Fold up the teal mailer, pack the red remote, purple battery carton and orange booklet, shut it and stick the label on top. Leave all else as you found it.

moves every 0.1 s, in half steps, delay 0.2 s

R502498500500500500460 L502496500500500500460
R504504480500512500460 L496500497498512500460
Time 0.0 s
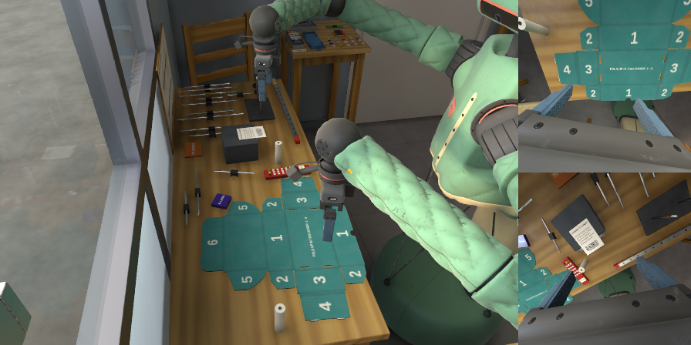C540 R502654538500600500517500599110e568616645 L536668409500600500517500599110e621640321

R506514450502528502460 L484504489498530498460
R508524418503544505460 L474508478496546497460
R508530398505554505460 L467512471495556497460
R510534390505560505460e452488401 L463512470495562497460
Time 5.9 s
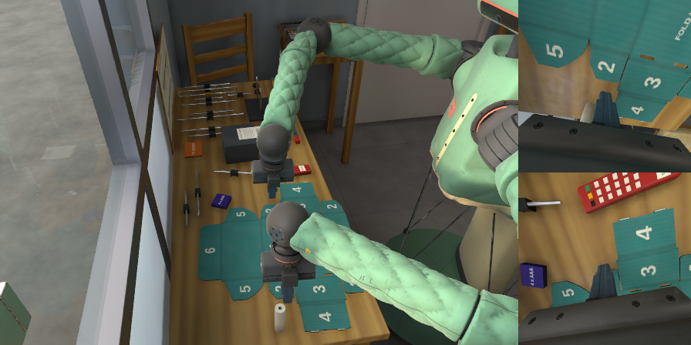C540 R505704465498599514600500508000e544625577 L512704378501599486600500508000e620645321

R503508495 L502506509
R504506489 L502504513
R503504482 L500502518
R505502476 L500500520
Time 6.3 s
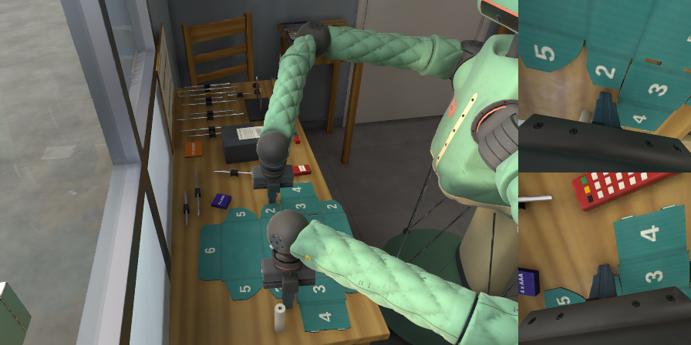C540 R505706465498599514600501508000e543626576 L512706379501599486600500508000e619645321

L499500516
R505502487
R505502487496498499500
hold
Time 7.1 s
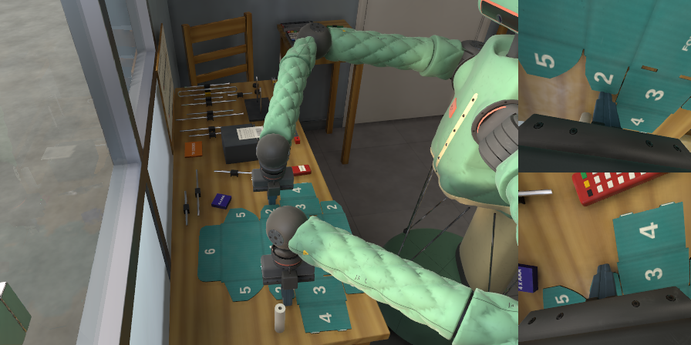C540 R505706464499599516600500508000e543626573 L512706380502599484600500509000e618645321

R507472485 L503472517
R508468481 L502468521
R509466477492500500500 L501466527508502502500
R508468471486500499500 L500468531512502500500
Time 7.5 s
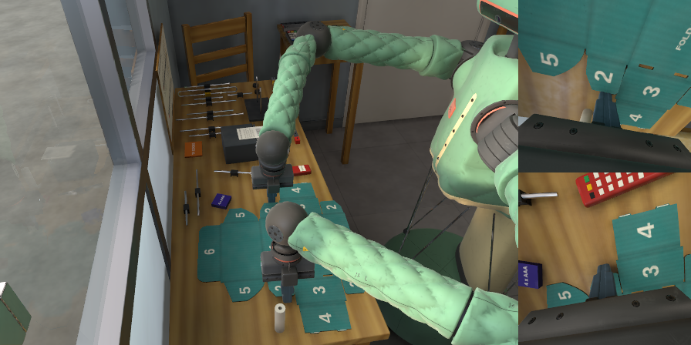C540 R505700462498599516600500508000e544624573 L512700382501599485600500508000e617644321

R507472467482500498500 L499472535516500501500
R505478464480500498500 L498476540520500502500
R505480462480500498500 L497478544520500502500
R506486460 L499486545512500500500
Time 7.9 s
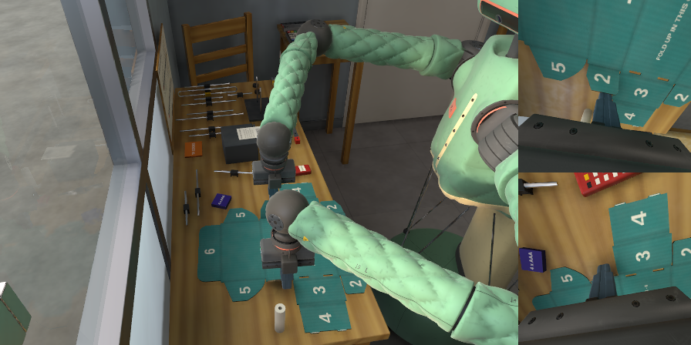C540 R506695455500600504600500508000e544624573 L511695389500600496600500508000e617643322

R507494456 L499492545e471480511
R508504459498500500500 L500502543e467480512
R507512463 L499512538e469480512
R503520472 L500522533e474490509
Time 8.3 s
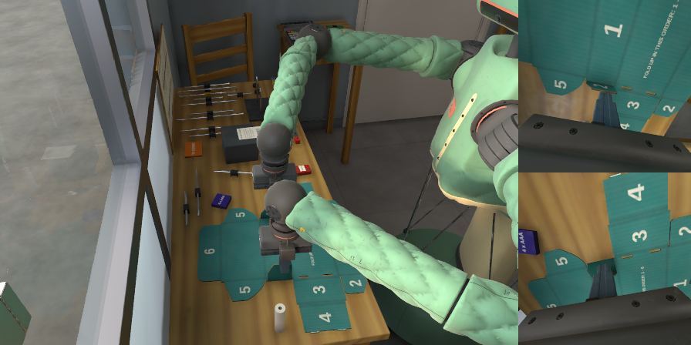C540 R507695446500600500600500508000e543626567 L511695398500600500600500508000e613640323

R504526478 L499524524e478496508
R502528488 L501530515e482498507
R503530495 L502530509
R502524500 L504522503
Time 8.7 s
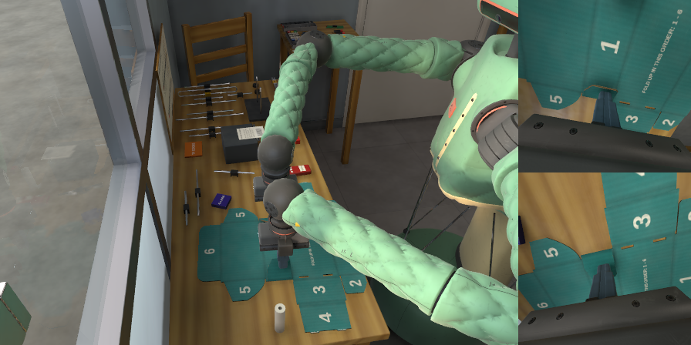C540 R507701442500600500600500508000e543630562 L510701402500600500600500508000e609639325

R503516505 L502514498
L502506498
hold
R502506502
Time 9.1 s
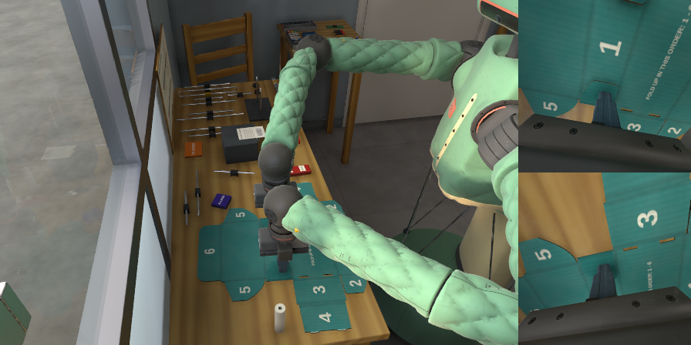C540 R507704442500600500600500508000e543632562 L510704403500600500600500508000e609640325

hold
R501502504 L503500496
R499484514 L502482488
R496464530 L503464474
R498458542e501478525 L505456464
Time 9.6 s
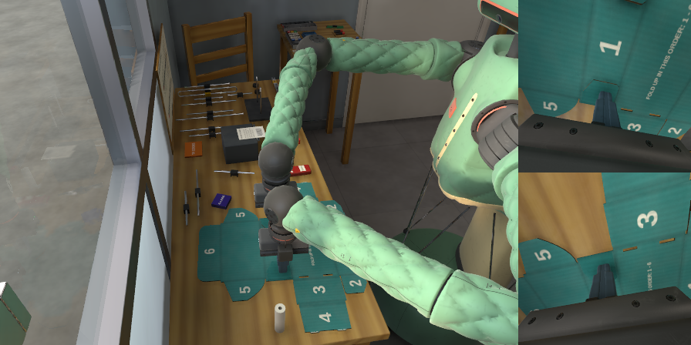C540 R506702443500600500600500508000e543631564 L510703400500600500600500508000e610640324

R506466554502500500500 L511466453498500502500
R528486567512500502500 L538486440488500500500
R554504576522500502500 L565502438478500498500
R579506563518500502500 L589508452482500498500
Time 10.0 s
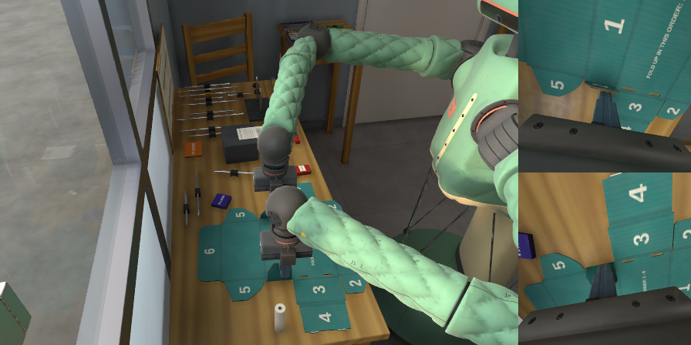C540 R510698456499600506600500508000e544625573 L516698389500600494600500508000e618644321

R597506546510500500500 L603506474490500500500
R600504532 L602502488e580550487
R595504527502500498500 L597504493496500499500e577554491
R583508523502500498500 L585508494
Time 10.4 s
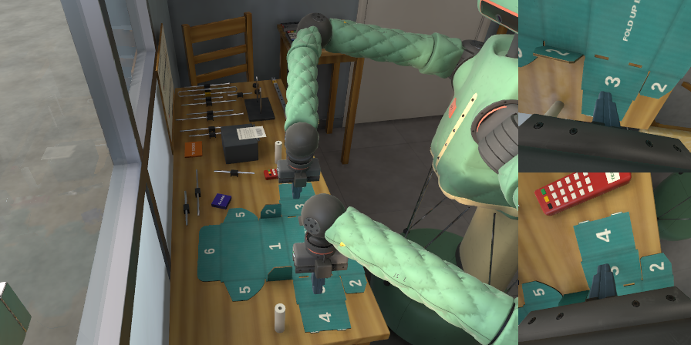C540 R528699465498599512600501508000e545620582 L535699383500599488600501508000e637654317

R574514519 L574512496498500498500
R555520513 L555520499
R537522507 L536522501
R520520504 L518518503
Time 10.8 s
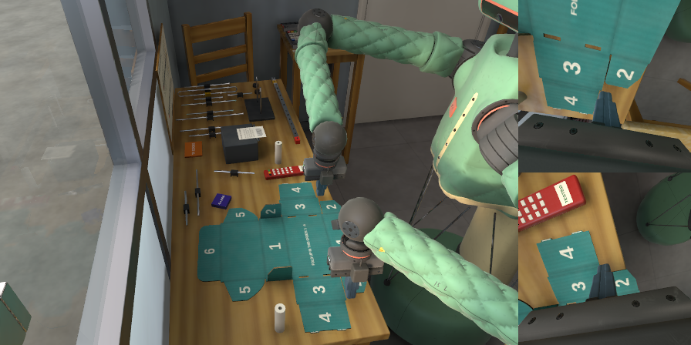C540 R543703469499599513600500508000e545620585 L550703382501599486600500508000e651663317

R508516500502500500500 L507516504
R503506495 L500508508
R502504488 L502502513
R503502482 L500502518
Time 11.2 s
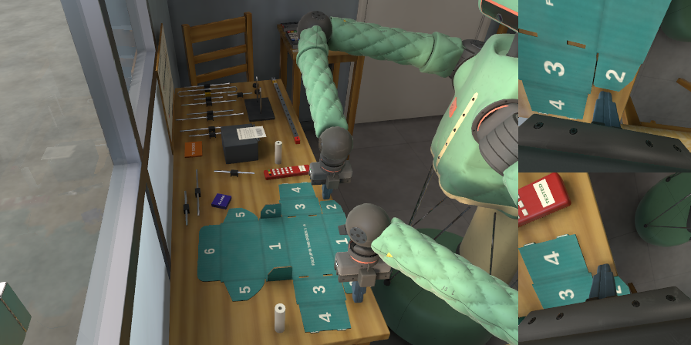C540 R545706469498599515600500508000e545621584 L553706383501599486600500508000e653664317

R504502480 L500500520
R503502486 L499500516
hold
hold
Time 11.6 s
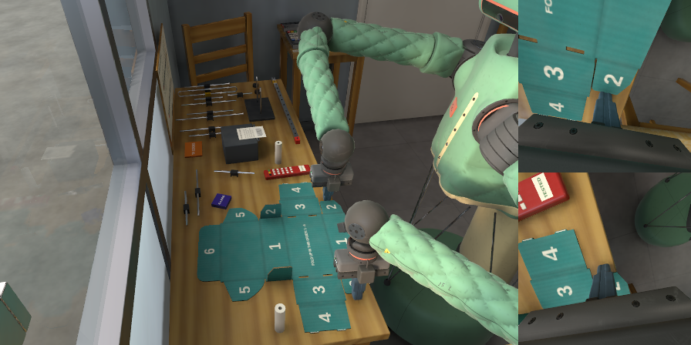C540 R546706467499599516600500508000e545621581 L553706384502599484600500508000e651662317

R502494488 L499492514
R502486488 L499486514
R505478487 L501478515e489504502
R507474485 L503472517
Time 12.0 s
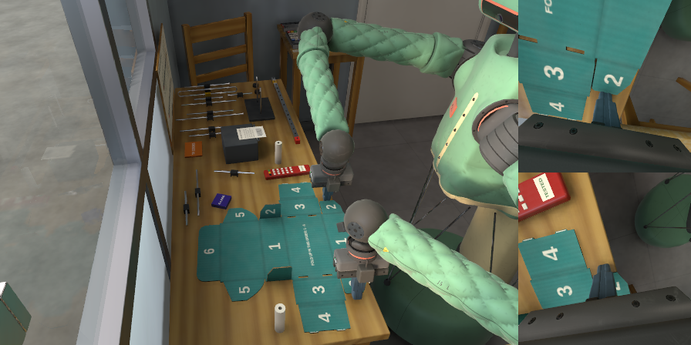C540 R545705467499599517600500508000e545620581 L552705384502599484600500508000e650662317

R505472483492500500500 L502470521
R506470479490500500500e500498492 L501470525508500502500
R505470473486500499500e499500494 L500470529514500501500
R507472467484498499500 L499472535518500502500
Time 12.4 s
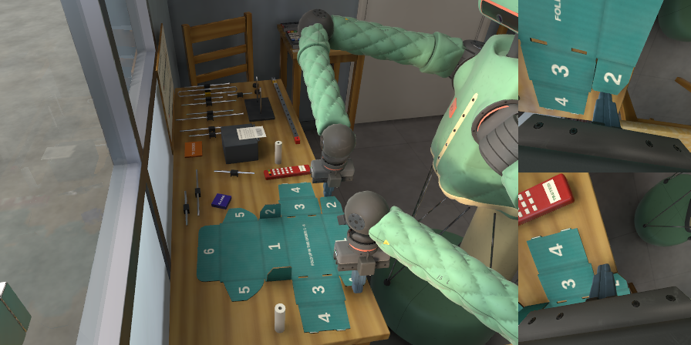C540 R546699465498599515600500508000e545617581 L552699386501599485600500509000e649662317

R505476464482500498500 L499476538518500502500
R506480460480500498500 L498478542518500502500
R506486460486500499500 L497486544514500503500
R506494458 L499494545
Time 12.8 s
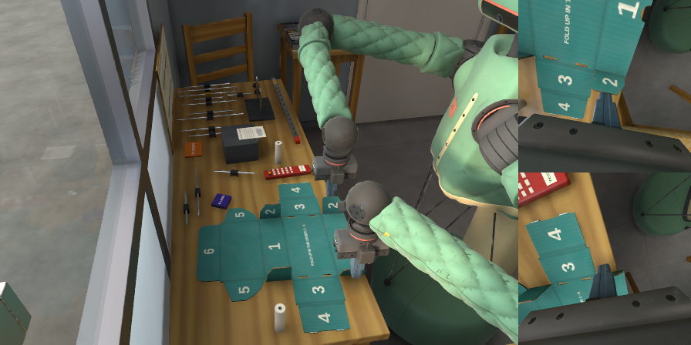C540 R546695457500600503600500508000e545619581 L552694394500600497600500509000e647661317

R506504458 L500504543
R505514464 L500512539e464486505
R503520472 L500520533
R504524480 L500524522500500500500
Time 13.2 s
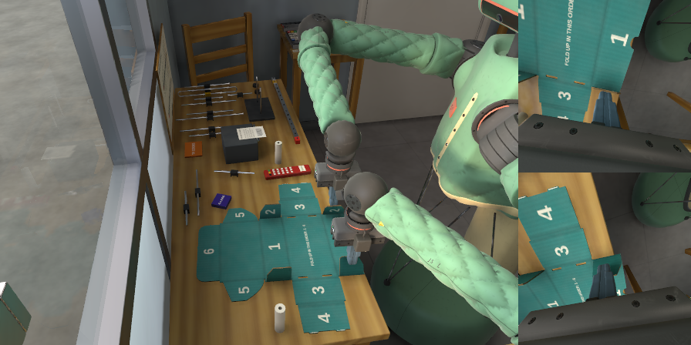C540 R547696448500600500600500508000e544621573 L551696403500600500600500509000e641658317

R505530487 L501528515
R503530495 L502530509
R502524500 L502524502
R501516504 L502516498
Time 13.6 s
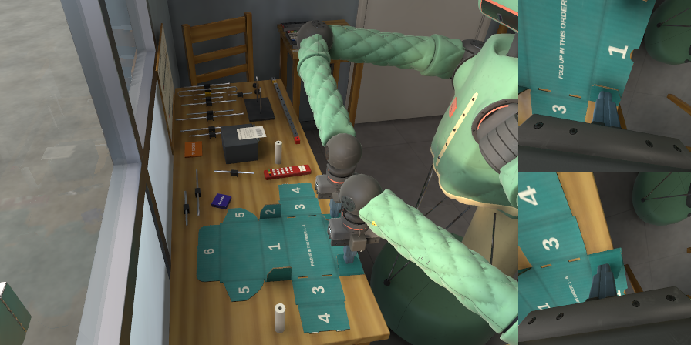C540 R547703445500600500600500508000e544624569 L551703406500600500600500509000e639656317

R501508504
hold
R501502504
hold
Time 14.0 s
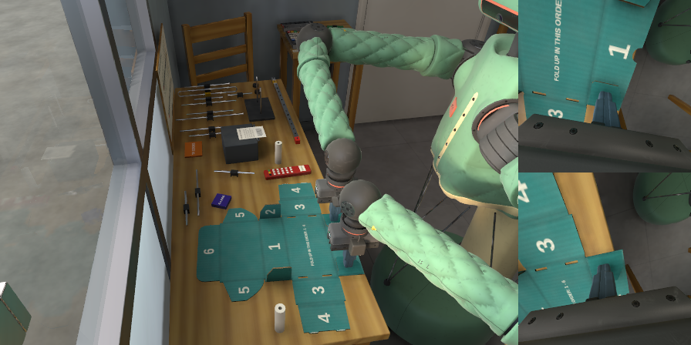C540 R547704445500600499600501508000e543626569 L551704406500600500600500509000e639656317

R501500506 L502498498
R499482514 L500480488
R499462526 L501462474
R500458539 L505458462500502500500
R498468553502500500500 L506468448498502500500e533522498
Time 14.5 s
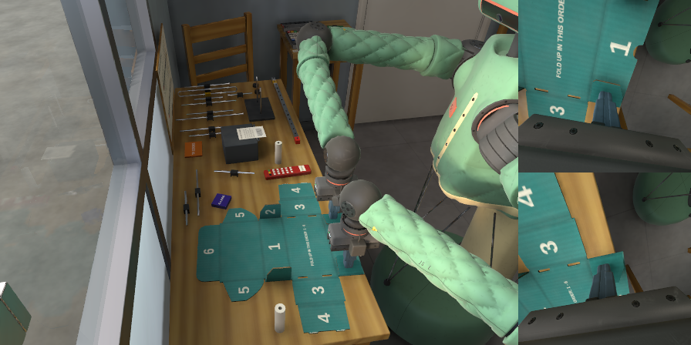C540 R547701448500600500600500508000e544624573 L550701403500600500600500508000e641658317

R485482575512500500500 L499482424486500499500e527522499
R473494595522500500500 L488494406478500500500e520514500
R459500596520500502500 L473502401480500498500e510502500
R445506591512500500500 L460506402486500497500e504502499
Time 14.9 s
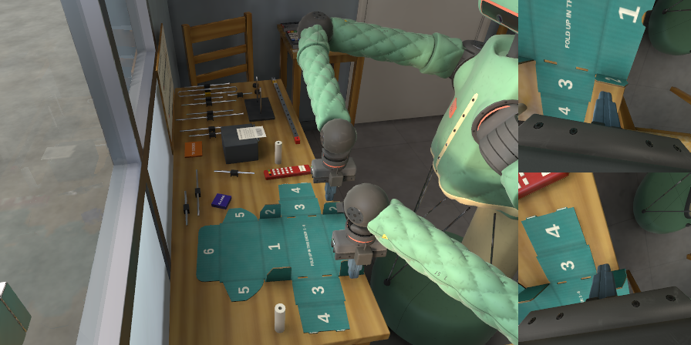C540 R544697463499600508600500508000e545619583 L550697387500600492600500508000e648662317

R437506579 L450504413
R437506571502500500500 L446506420
R443508562 L452510431498500502500
R456514548 L462514446
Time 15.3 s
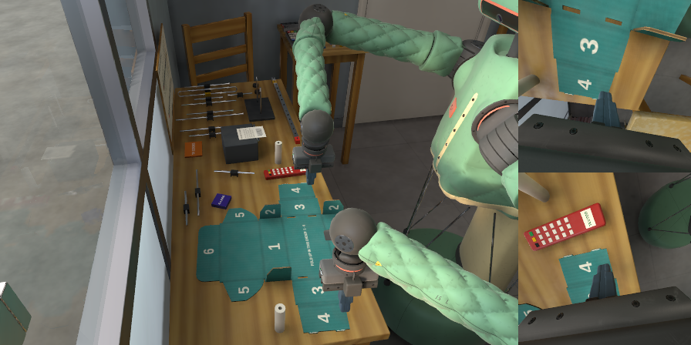C540 R528699483499599514600500508000e547619597 L538699365502599487600499508000e649662317

R476522530 L478520467
R489530514e496518497 L491528484e494502501
R497526504 L499526496
R502516500 L502518502
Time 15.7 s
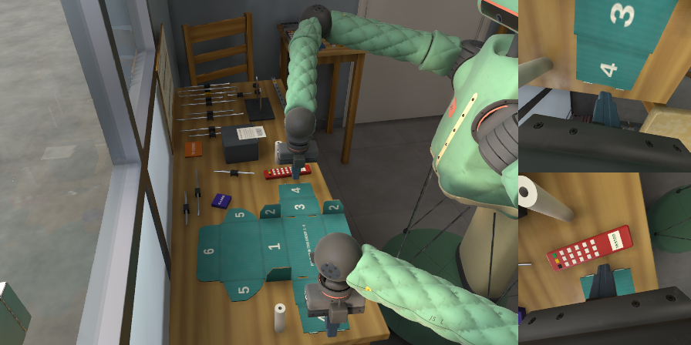C540 R523704488499599514600500508000e548622602 L534704359502599486600499508000e648662317

R503508496 L502508509
R504504491 L501504515
R503504484 L500502518
R504504478 L500502522
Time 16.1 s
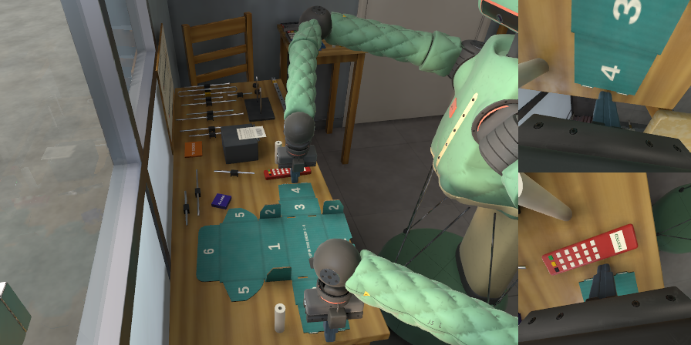C540 R523706487499599514600500508000e547622601 L534706360501599485600500508000e648661317

hold
R505504487
hold
hold
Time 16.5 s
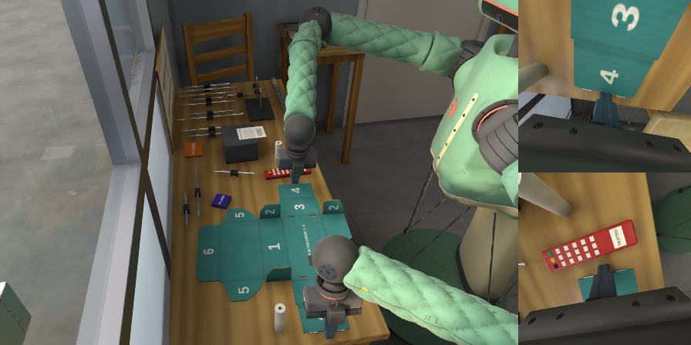C540 R523706487499599516600500508000e547622599 L533706361501599484600500508000e647661317

R503494486 L499492516
R501482486 L498482518
R503470484 L500468518
R507460483 L502458523506500501500
R509456475492500500500 L500454529508500502500
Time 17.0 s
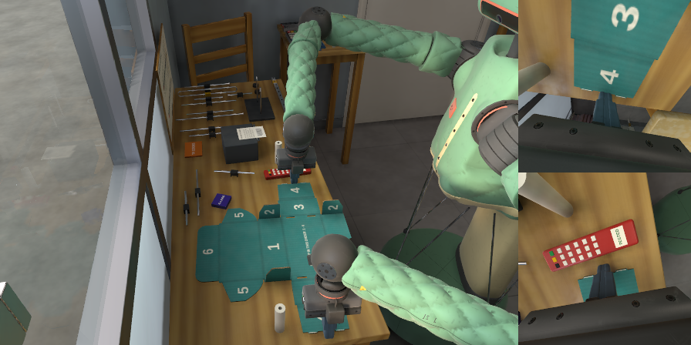C540 R522704486499599517600500508000e547620598 L533704361502599484600500508000e646660317

R507460475 L501460527
R505492495 L501492506
R501526516 L503526484502500500500e506512501
R502542521498500500500 L504542480
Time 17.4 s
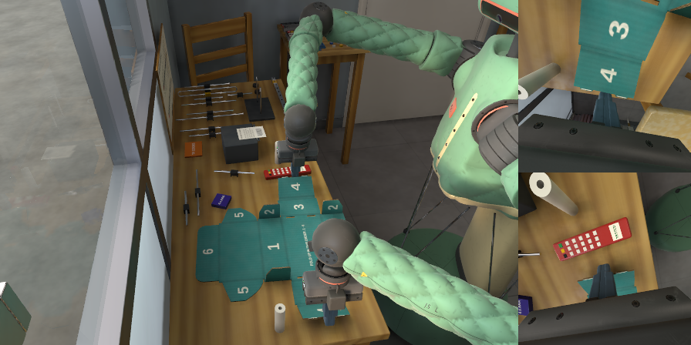C540 R523696484499599515600500508000e548618598 L533696364501599486600500508000e645659317

R503542515 L502540488
R504526503 L504526501
R504502493 L502502513
R504480489 L501478515
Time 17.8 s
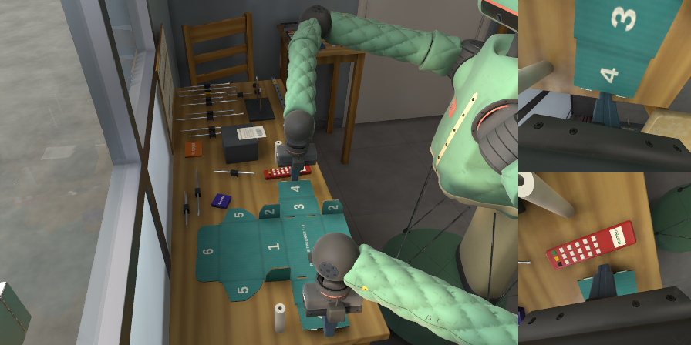C540 R523705487499599514600500508000e547623600 L533705360501599486600500508000e648661317

R505466483 L500464518
R504458478 L499458524
R505456474496500499500 L498454528504500501500
R506454471492500500500 L500454533508500502500
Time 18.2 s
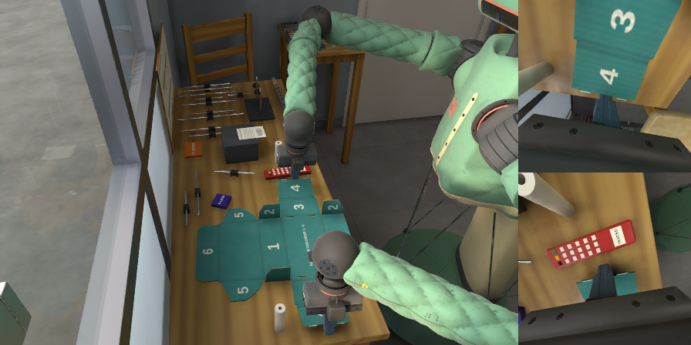C540 R523701485499599515600500508000e548620599 L533701362501599485600500509000e646660317

R504454468486500499500 L499454535514500501500
R505452464482500498500e499500494 L498450538518500502500e481496502
R506450458482500498500 L499448545518500502500e482496500
R507454453488500500500 L498454551512500502500
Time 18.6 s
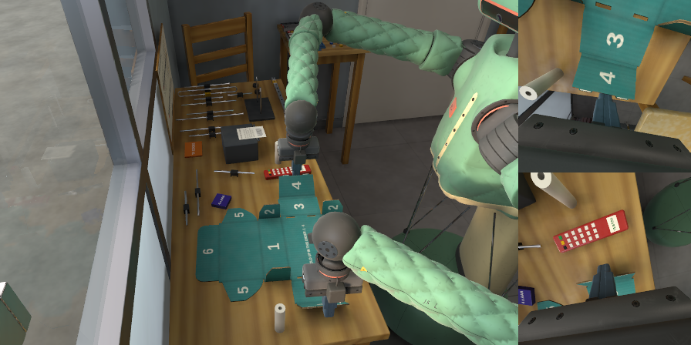C540 R523691479500600508600500508000e548617598 L533692368501600493600500508000e643658317

R507458444 L497458558
R507468442 L496466560
R508474440 L498472563
R507480442 L498480561
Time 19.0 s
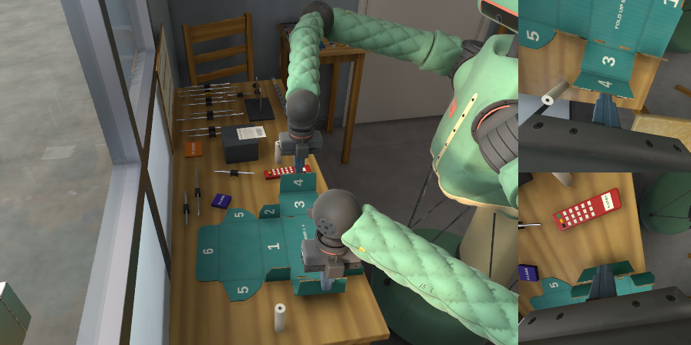C540 R524682468500600501600500508000e547615590 L532682380500600499600500509000e636654317

R507484444 L498484561
R506492448 L499490557
R507498454 L499496549
R505500473 L500498531
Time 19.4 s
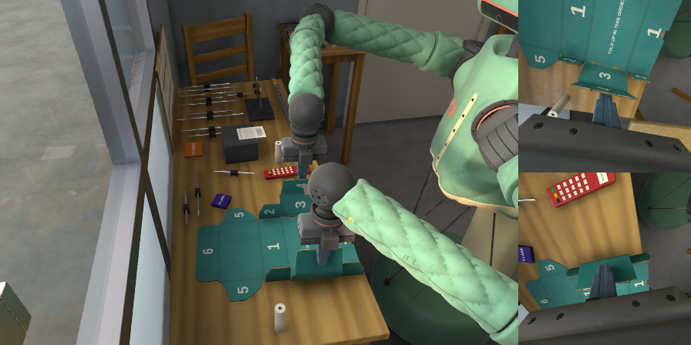C540 R525679455500600501600500508000e546614578 L531679393500600499600501508000e628648319

R504498493
hold
hold
hold
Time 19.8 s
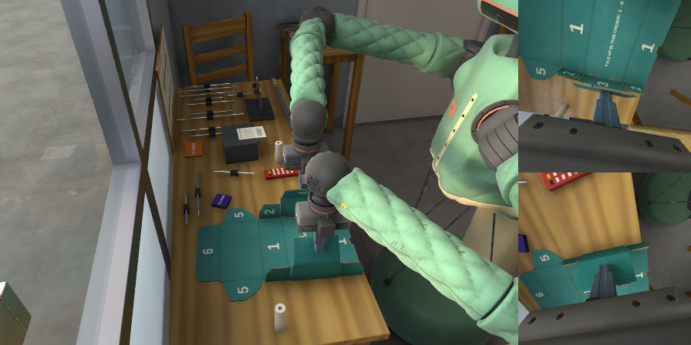C540 R526679450500600501600500508000e546614574 L530679398500600499600500508000e626646319

hold
L502500500
R500498500 L500500500
hold
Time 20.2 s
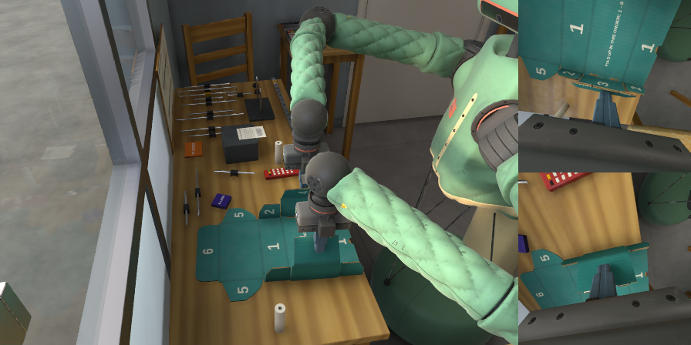C540 R526679450500600501600500508000e546614574 L530679397500600499600500509000e626647319

hold
hold
R500492541 L505492466
R496490581 L508490428
R495498597e506506583 L510496418
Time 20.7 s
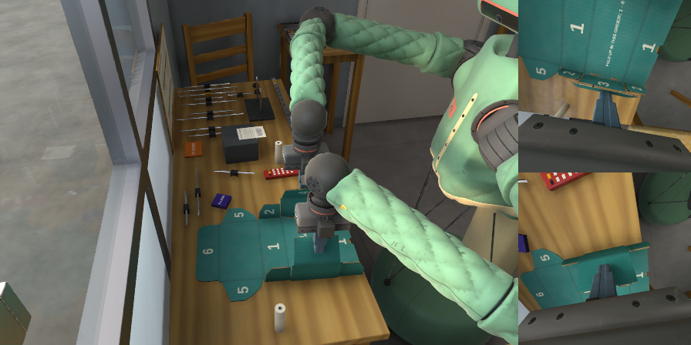C540 R526679451500600501600500508000e546614578 L530679396500600499600500508000e628648319

R496508593e507508577 L510504420e540536492
R495502576502500500500 L508502430498500500500e531530496
R499492555506496501528 L503496444496498497528e517514497
R521490516508474512500 L489494471493482493500e479484502
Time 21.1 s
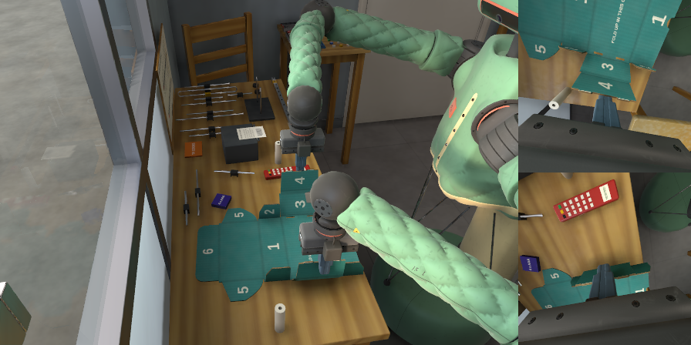C540 R524680472499600500600501508000e548614596 L532680377500600500600500509000e638656317

R544498486510450522500 L472494497492462488500
R557500470511436529500 L457498520493446484500
R560502467511430529500 L449502533494434480500
R560504467509430528500 L445502540492430480500
